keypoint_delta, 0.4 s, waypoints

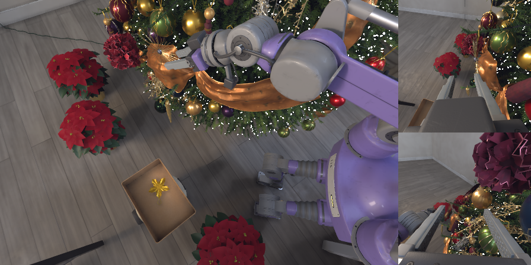R 208 70 419, -85 43 32, 29 -13 95, 80. L -44 407 373, -63 66 41, 55 0 84, 40. Camera 1356, 5 93 38, 100 -5 0

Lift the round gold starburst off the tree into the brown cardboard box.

R500500500500500500500500500 L510488535500499502500500502
